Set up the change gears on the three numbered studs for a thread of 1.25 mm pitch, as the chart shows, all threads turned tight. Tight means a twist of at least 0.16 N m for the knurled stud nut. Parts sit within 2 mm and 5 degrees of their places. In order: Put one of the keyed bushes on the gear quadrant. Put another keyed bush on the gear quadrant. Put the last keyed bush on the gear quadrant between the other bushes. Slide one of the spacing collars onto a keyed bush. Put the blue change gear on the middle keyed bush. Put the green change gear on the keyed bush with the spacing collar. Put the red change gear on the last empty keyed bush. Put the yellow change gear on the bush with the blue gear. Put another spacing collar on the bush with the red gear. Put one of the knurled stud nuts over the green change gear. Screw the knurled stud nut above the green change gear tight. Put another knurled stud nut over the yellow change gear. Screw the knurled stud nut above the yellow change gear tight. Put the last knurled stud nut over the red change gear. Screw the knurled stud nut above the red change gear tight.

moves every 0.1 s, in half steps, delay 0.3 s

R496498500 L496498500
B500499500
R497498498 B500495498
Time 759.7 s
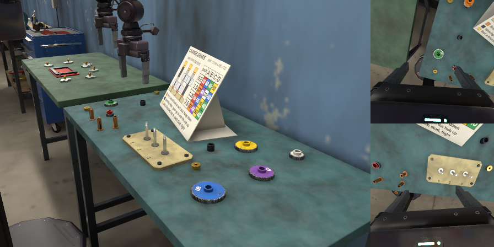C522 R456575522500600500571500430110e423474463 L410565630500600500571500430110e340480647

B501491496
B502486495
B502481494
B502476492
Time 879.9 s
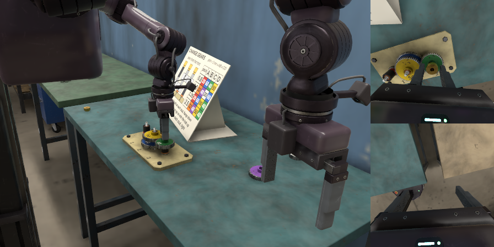C522 R539575353500600500539500408110e486473311 L482611488500600500526500403036e443519546

hold
L497498501500526500500
L497498501500572500500e509484501
L497498501500604500500
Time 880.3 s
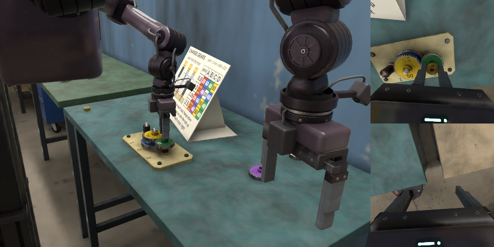C522 R539575353500600500539500408110e486473311 L482611488500600500530500405027e443519546

L497498501500612500500
L497498501500612500500e510486499
L497498501500612500500
L497498501500614500500e513480498
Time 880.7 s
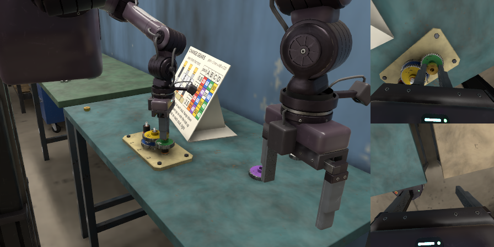C522 R539575353500600500539500408110e486473311 L482612488500600500472500404027e444517546

L497498501500614500500
L497498501500612500500
L497498501500612500500e515480495
L497498501500614500500
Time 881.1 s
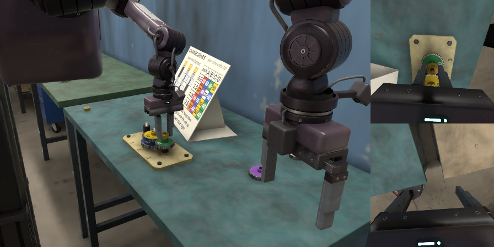C522 R539575353500600500539500408110e486473311 L482612488500600500409500459027e446513546

L497498501500614500500
L497498501502612501500
L496498500502612501500e518480494
L497498501500612500500
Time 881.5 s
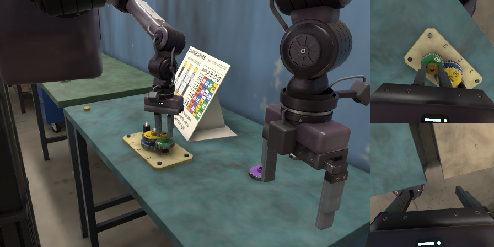C522 R539575353500600500539500408110e486473311 L482612488500600500410500544027e448509545

L497498501500614500500e516474493
L497498501500614500500
L497498501500612500500
L497498501500612500500
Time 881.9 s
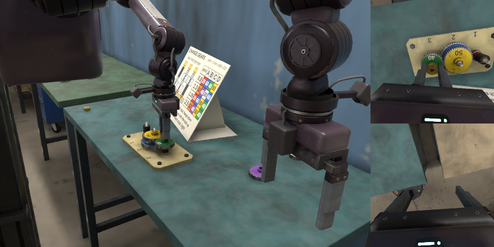C522 R539575353500600500539500408110e486473311 L483612488500600500475500597027e451505544

L497498501500614500500e508488495
L497498501500614500500e505494499
Re503506499 L497498501500612500500e500504500
L497498501500612500500
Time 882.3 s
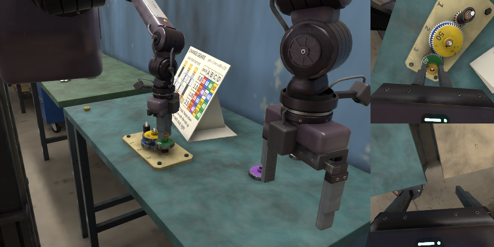C522 R539575353500600500539500408110e486473311 L482612488500600500559500581027e454501543

L497498501500612500500
L497498501500588500500
L497498501500542500500
hold
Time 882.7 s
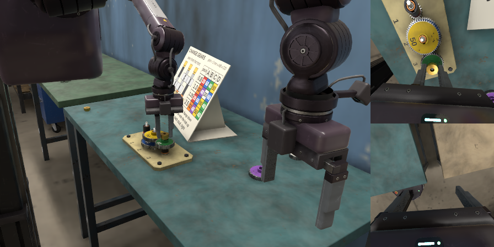C522 R539575353500600500539500408110e486473311 L482612488500600500600500507027e454500542

hold
L497498501500500500510
L497498501500500500509
hold
hold
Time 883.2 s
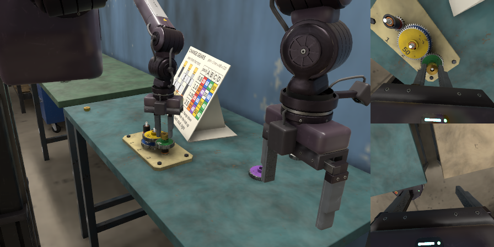C522 R539575353500600500539500408110e486473311 L482612488500600500598500478027e455498542

hold
hold
L496500502500492500500
L497500501500450500500
L497500501501408498500
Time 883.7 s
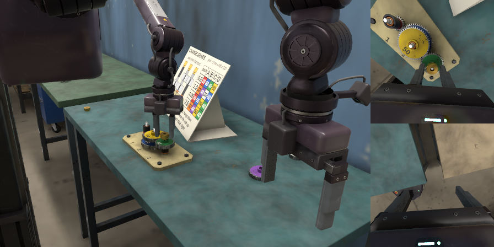C522 R539575353500600500539500408110e486473311 L482612488500600500598500478036e455498542

L496500502500392500500
L497498501500388500500
L497498501500386500500
L499500502501386498500
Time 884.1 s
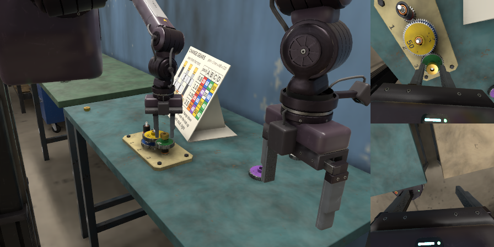C522 R539575353500600500539500408110e486473311 L482612488500600500599500515036e454500543

L499500502501388498500
L497500501500388500500e493514503
L497500501500388500500
L497498501500386500500
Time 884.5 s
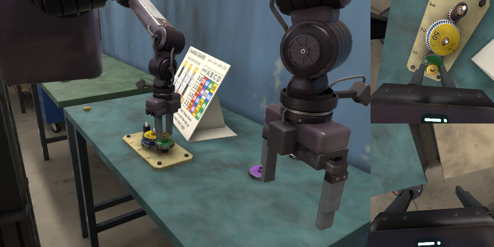C522 R539575353500600500539500408110e486473311 L482612488500600501552500585036e451506544

L497500501500386500500
L497500501501388498500
L497498501501388498500e492514502
L497498501500388500500
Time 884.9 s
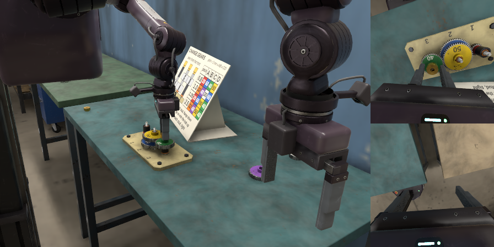C522 R539575353500600500539500408110e486473311 L482612488499600500468500595036e448510545

L497500501500388500500
L497500501500388500500e493514500
L497500501500386500500
L498500499500386500500
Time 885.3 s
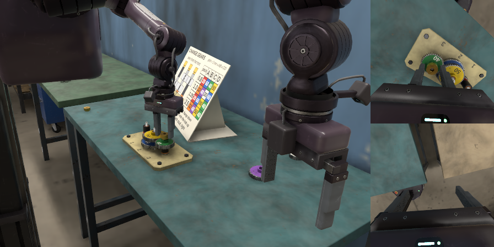C522 R539575353500600500539500408110e486473311 L482611488499600500407499537036e446514546

L497500501500388500500e493514500
L496498502501388498500e500500500
L499498502501388498500e503492502
L500498500498388499500
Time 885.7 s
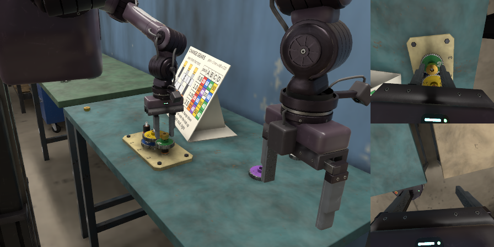C522 R539575353500600500539500408110e486473311 L482612488499600500412499452036e444518546

L497500501498386499500
L495500501500394500465e497510498
L496500500500436500500
L500498500500480500500
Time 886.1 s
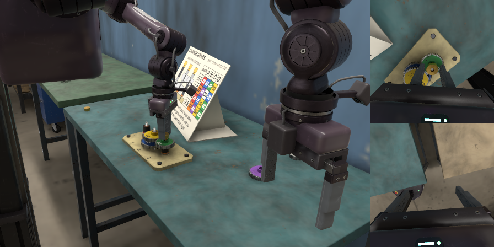C522 R539575353500600500539500408110e486473311 L483611488500600500480500402036e443518546

hold
L497500501
hold
L497500501500508500500
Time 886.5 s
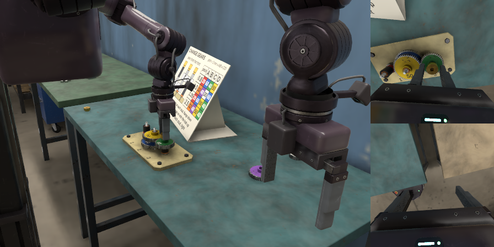C522 R539575353500600500539500408110e486473311 L482612488500600500530500405036e442520546

L497500501500548500500
L497500501500592500500
L497500501500610500500
L497500501500612500500e512482500
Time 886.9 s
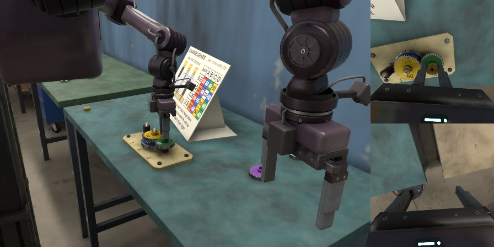C522 R539575353500600500539500408110e486473311 L482612488500600500528500404027e442520546

L497500501500612500500
L497500501500614500500
L497500501500614500500e513482498
L497500501500612500500
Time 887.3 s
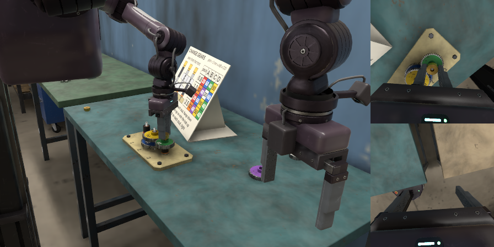C522 R539575353500600500539500408110e486473311 L482612488500600500453500412027e444517546

L497500501500612500500
L497500501500614500500
L497500501500614500500e518478494
L497500501502612501500
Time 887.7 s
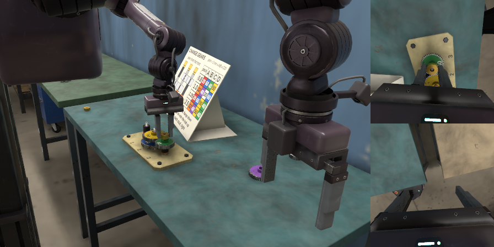C522 R539575353500600500539500408110e486473311 L482612488500600500402500480027e446513546

L497500501500612500500
L497500501500612500500
L497500501500614500500
L497500501500614500500e516478493
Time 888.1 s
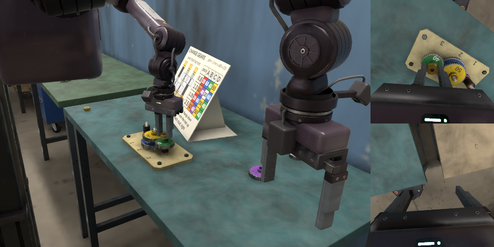C522 R539575353500600500539500408110e486473311 L482612488500600500422500562027e449509545

L497500501500612500500
L497500501500612500500
L497500501500614500500e516476493
L497500501500614500500
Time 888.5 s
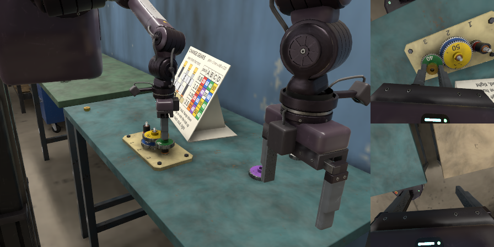C522 R539575353500600500539500408110e486473311 L482612488500600500497500600027e451505544

L497500501500612500500e507492497
L497500501500612500500
Re504504500 L497500501500612500500e500504500
L497500501500606500500
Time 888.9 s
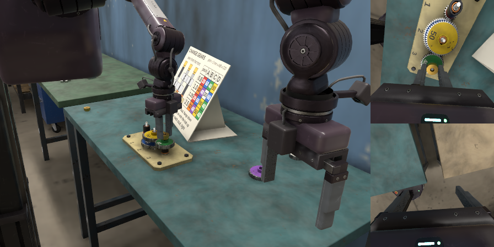C522 R539575353500600500539500408110e486473311 L482612488500600500575500566027e454500542

L497500501500564500500e503500499
L497500501500522500500
hold
hold
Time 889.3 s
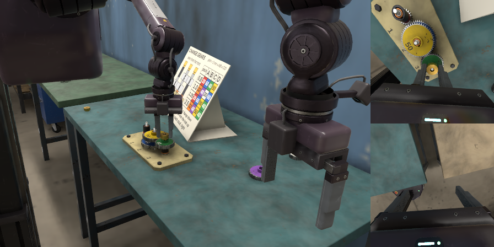C522 R539575353500600500539500408110e486473311 L482612488500600500599500488027e454500542

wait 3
L497502501
hold
hold
L497502501500500500510
L497502501500500500509
hold
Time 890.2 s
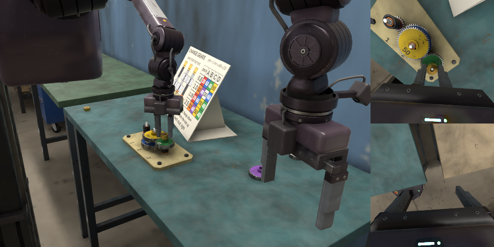C522 R539575353500600500539500408110e486474311 L482612488500600500598500478027e454500543

hold
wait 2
L497498501500474500500
L496498500500428500500
L497500501500396500500
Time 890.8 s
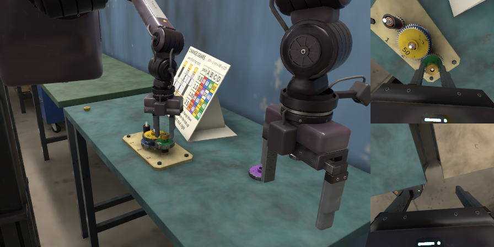C522 R539575353500600500539500408110e486474311 L482612488500600500598500478036e454500542

L499500502501388498500
L496500502501388498500
L497498501498388499500
L497498501498386499500e489516503
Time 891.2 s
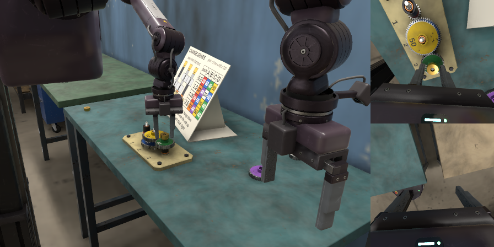C522 R539575353500600500539500408110e486474311 L482612488500600500597500526036e452503543

L497500501500386500500
L497500501500388500500
L497500501500388500500
L499500502500388500500e496512500
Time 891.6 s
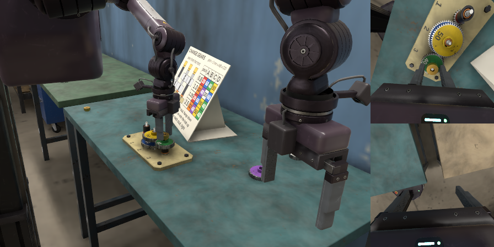C522 R539575353500600500539500408110e486473311 L482612488500600500543500591036e449508545

L497500501500386500500
L496498500500386500500
L497498501500388500500
L497500501500388500500
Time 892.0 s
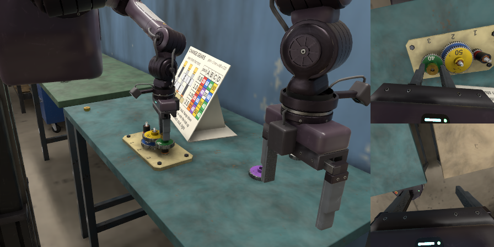C522 R539575353500600500539500408110e486473311 L482612488500600500458500591036e447512545

L497500501500388500500
L497500501500388500500e497512498
L499500502501386498500
L497498501500388500500e496508500
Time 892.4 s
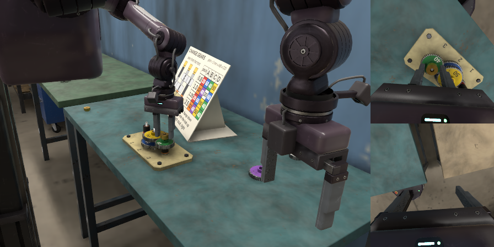C522 R539575353500600500539500408110e486473311 L482612488500600500403500526036e444516546

L497498501500388500500e505494499
L497500501500386500500
L497500501500386500500
L497500501500388500500e504496500
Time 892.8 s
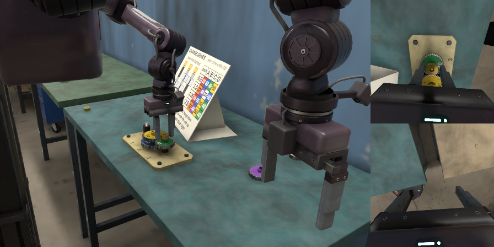C522 R539575353500600500539500408110e486473311 L482612488500600500418500443036e443519546

L499500502500388500500e509488501
L499498502500414500465
L497498501500460500500
L497498501498490499500
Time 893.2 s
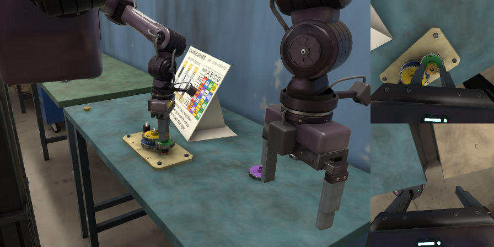C522 R539575353500600500539500408110e486473311 L482612488500600500491500400036e443519546

hold
hold
hold
L496500500500526500500
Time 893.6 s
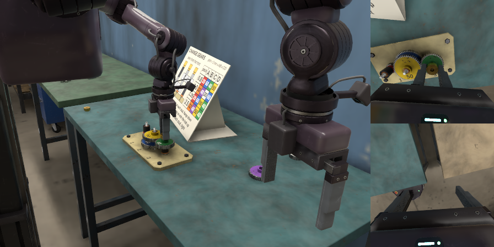C522 R539575353500600500539500408110e486473311 L482612488500600500530500405027e443519546

L496500500500572500500
L496500500500604500500e512484500
L496500500500612500500
L496500500500612500500
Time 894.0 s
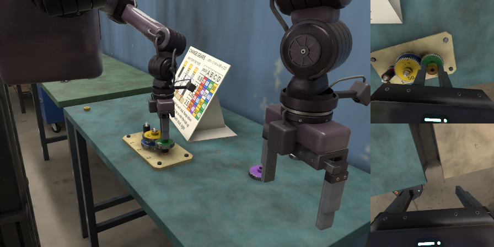C522 R539575353500600500539500408110e486473311 L482612488500600500515500401027e443519546

L496500500500612500500e514482497
L496500500500612500500
L497500501500614500500
L497500501500614500500
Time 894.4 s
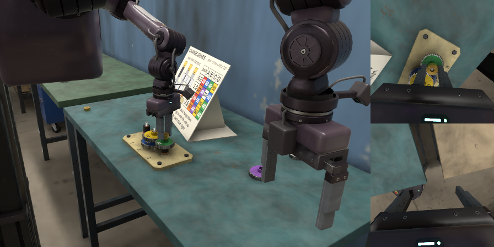C522 R539575353500600500539500408110e486473311 L482612488500600500435500424027e445516546

L497500501500612500500e516478496
L497500501500612500500
L497500501500612500500
L497500501500612500500
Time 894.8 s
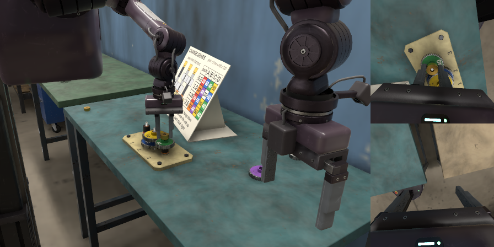C522 R539575353500600500539500408110e486473311 L482612488500600500400500501027e447512545

L497500501500612500500e516480493
L497500501500612500500
L497500501500612500500
L497500501500614500500e516478493
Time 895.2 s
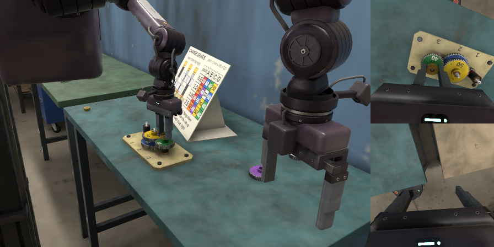C522 R539575353500600500539500408110e486473311 L482612488499600500436500577027e450508545

L497500501500614500500
L497500501500600500500
L497500501500576500500
L497500501500562500500e498506499
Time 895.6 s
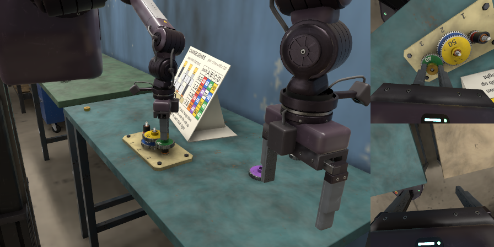C522 R539575353500600500539500408110e486473311 L482612488500600500518500598027e453503543

L497500501500558500500
L497500501500544500500
L497500501500522500500
hold
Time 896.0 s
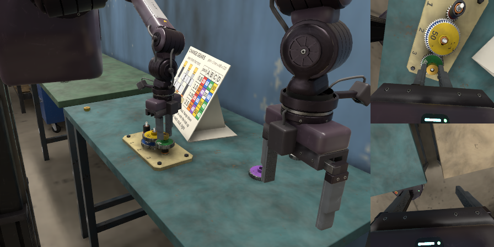C522 R539575353500600500539500408110e486473311 L482612488500600500568500573027e454501543

hold
L497500501500522500500
L497500501500540500500
L497500501498528499500e496502500
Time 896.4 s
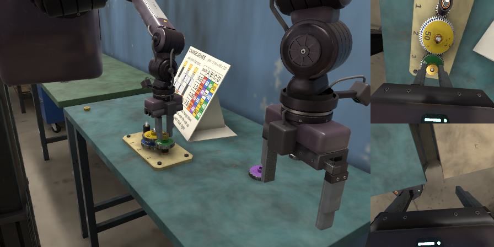C522 R539575353500600500539500408110e486473311 L482612488500600501578500563027e454501542

L498500499498510499500
hold
hold
L497500501500500500514
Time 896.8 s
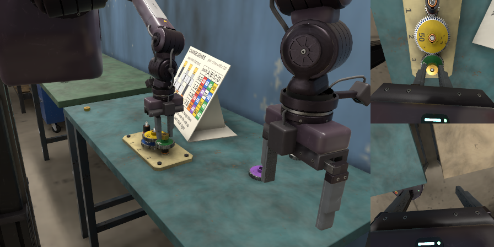C522 R539575353500600500539500408110e486473311 L482612488500600500588500547027e454500542

hold
hold
hold
hold
L497498501
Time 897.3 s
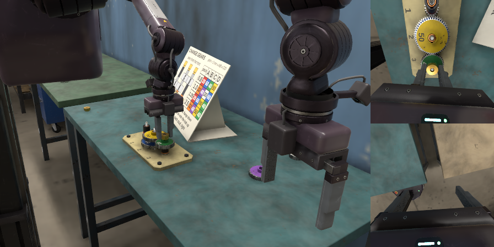C522 R539575353500600500539500408110e486473311 L482612488500600500589500546029e454500542

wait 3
L496474507500498500500
L495450520500496500500
L493454561500488500500
L491470600500478500503e403496544
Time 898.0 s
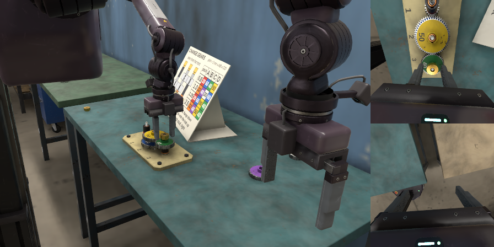C522 R539575353500600500539500408110e486473311 L482612488500600500589500546041e454500542

L487482621500474500500e388508542
L485490629500472500500e402502527
L486494627500472500500e415502516
L488494624500474500500e427512509
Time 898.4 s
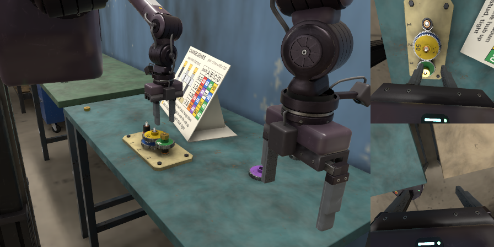C522 R539576352499600500539500408110e486473311 L482603501500600500584500555041e440496549

L490492625503474499500
L489492626503472499500
L487492625500472500500
L487494625500472500503
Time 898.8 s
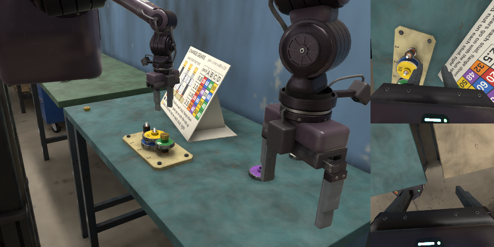C522 R538575353500600500539500408110e486473311 L479602529500600499571500571044e419497554

L490492625500472500500
L488492624502472501500
L488492624502474501500e529494502
L488492624501474498500e540496499
